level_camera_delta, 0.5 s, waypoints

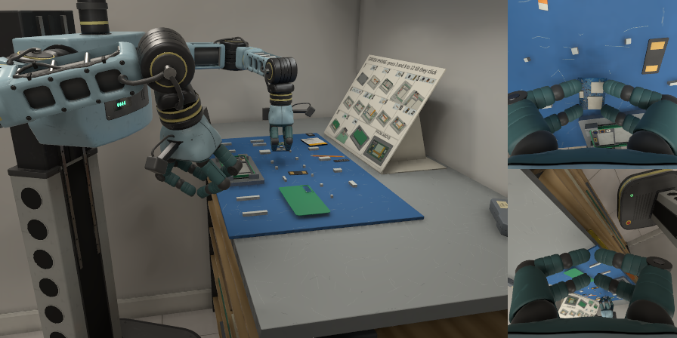R -80 262 637, 15 94 31, -91 0 42, 4, tips 19 -10 109, 19 10 109, -19 9 109, -19 -10 109. L 69 361 1160, 0 100 0, 1 0 -100, 22, tips 19 19 109, 19 -19 109, -19 -20 109, -19 19 109. Base. Camera 401, 0 33 94, 100 1 0

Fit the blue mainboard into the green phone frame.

R500500500500500500501i500501500m500500500r500500500 L480499495500549500485t500496498i500507496m500507496r500493496 B500500500
